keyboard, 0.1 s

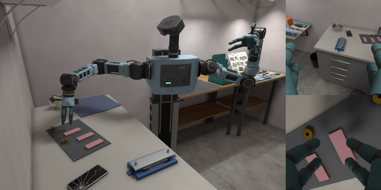R -414 481 899, -9 97 -23, -30 19 94, 39, tips 19 -28 131, 19 27 131, -19 28 131, -19 -28 131. L 528 110 1001, -68 29 -67, -71 -4 70, 112, tips 19 66 131, 19 -66 131, -19 -66 131, -19 66 131. Base. Camera 1440, 0 35 94, 100 1 0

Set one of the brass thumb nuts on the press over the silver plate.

R> a20 f2 w11 i2 e1 l1
